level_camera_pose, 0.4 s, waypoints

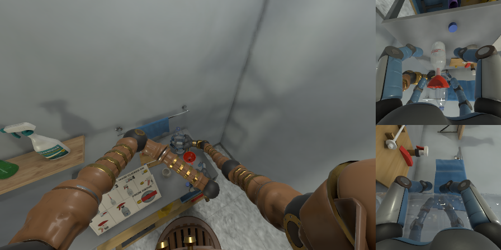R -137 883 633, -99 1 17, 12 -71 69, 32, tips 0 -34 175, 20 -3 173, -4 17 173, -29 2 173. L 51 861 333, -20 81 55, -47 42 -78, 109, tips 0 64 178, 64 0 178, 0 -64 178, -64 0 179. Base. Camera 1038, 0 74 68, 100 0 0
R466721408401501517512429569032t500500500i500500500m500500500r500500500 L513715333480581555453542422109t500500500i500500500m500500500r500500500 B500500500

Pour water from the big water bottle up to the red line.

R466721408402501517512429569017t500504499i491504496m504490496r505499498
